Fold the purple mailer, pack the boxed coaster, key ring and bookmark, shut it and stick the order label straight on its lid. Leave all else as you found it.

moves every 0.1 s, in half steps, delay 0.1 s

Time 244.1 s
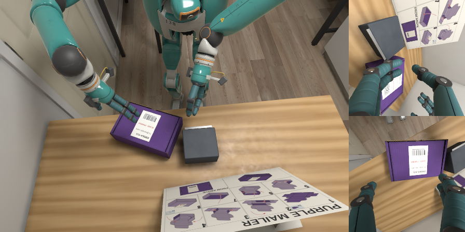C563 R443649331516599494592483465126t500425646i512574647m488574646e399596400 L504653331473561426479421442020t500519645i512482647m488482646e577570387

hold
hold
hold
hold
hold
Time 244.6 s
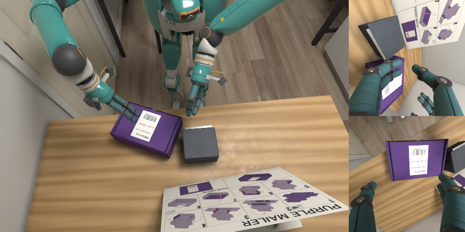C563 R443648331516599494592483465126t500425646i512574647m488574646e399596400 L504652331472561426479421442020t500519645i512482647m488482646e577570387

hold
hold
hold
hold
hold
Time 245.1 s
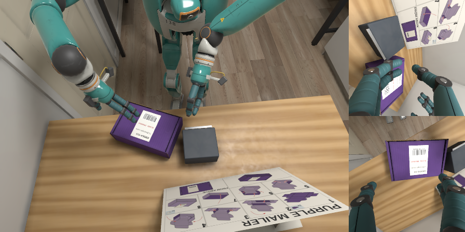C563 R442648331516599494592483465126t500425646i512574647m488574646e399596400 L504652331472561426479421442020t500519645i512482647m488482646e577570387

done
